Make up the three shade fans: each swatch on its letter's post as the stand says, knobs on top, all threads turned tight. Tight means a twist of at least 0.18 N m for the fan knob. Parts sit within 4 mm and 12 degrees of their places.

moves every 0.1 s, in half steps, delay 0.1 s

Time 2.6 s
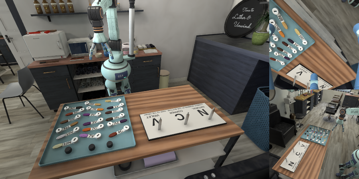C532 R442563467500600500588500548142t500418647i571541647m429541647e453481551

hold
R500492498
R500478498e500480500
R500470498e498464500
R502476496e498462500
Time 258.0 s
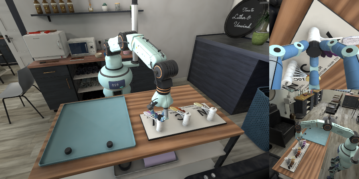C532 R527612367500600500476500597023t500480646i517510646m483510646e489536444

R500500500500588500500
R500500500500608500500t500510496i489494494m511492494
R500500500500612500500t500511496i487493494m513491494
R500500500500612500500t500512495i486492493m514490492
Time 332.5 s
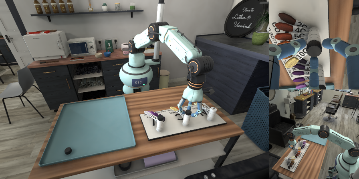C532 R565612375500600500465500406036t500474646i522513647m477513647e533527453

R500500500500394500500
R500500500500396500500
R500500500500396502500
R500500500500396502500
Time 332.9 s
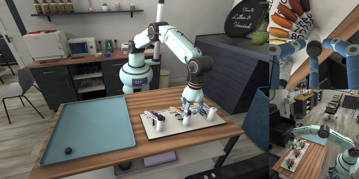C532 R565612375500600500542500409036t500474646i522513647m477513647e533527453

R500500500500396500500
R500500500500394500500
R500500500500420500500
R500500500500462500500
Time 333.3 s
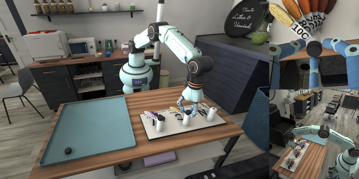C532 R565612375500600500594500466036t500474646i522513647m477513647e533527453

hold
hold
Rt500505500i495497500m505497500
hold
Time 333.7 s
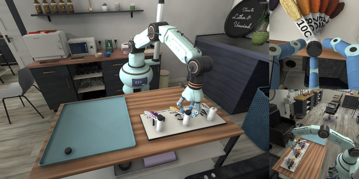C532 R565612375500600500598500482036t500474646i522513647m477513647e533527453

Rt500505500i495497500
Rt500505500i495497500m505497500
Rt500505500i499500499m502499500
Rt500508496i487493493m512493494
Rt500517490i476486484m523487485
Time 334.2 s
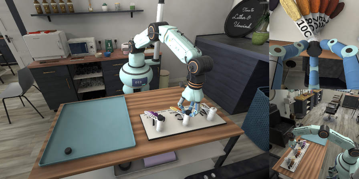C532 R565612375500600500598500482025t500480647i518511647m482510647e533527453

Rt500518490i475485484m525486484
R500498500500506500500t500516491i477487486m522487486
R500498500500544500500t500516492
R500500500500586500500
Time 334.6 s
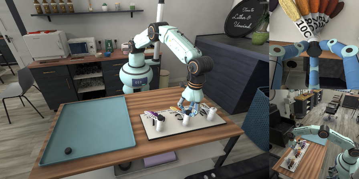C532 R565612375500600500597500476022t500481646i517509646m484510646e533527453

R500500500500604500500t500517491i476487485m523487485
R500500500500608500500t500520490i473486483m525485483
R500500500500610500500t500522488i470484480m528483480
R500500500500604500500t500523487i469483479m529483479
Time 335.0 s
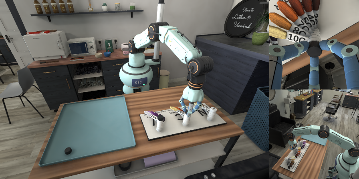C532 R565612375500600500553500415022t500481646i517509646m484510646e533527453

R500500500500580498500
R500500500500554498500t500521489i472485482m526484482
R500500498500540500500t500516492i478489487m521487487
R500500498500538500500i477489487m520487487
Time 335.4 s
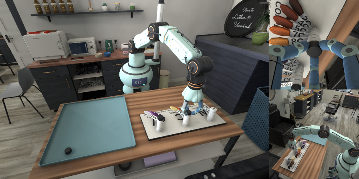C532 R565612375500600500501500400022t500481646i517509646m484510646e533527453

R500500500500540500500t500519490i474488484m523486484
R500500500500540500500t500521489i472486482m526484482
R500500500500538500500t500523487i469484479m528482479
R500500500500538500500i469485479
